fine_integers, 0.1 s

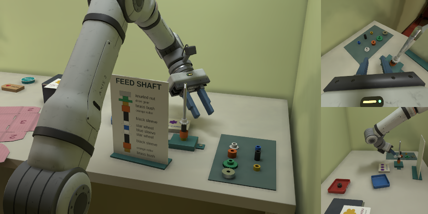R 575 -13 81, -32 -70 -64, -91 42 0, 36. Camera -267 -440 483, 77 51 -38, 56 -83 0
57540,-1278,8133,12609,-19702,5894,3634

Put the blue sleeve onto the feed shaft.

58991,-6054,7242,11244,-20341,5235,3634
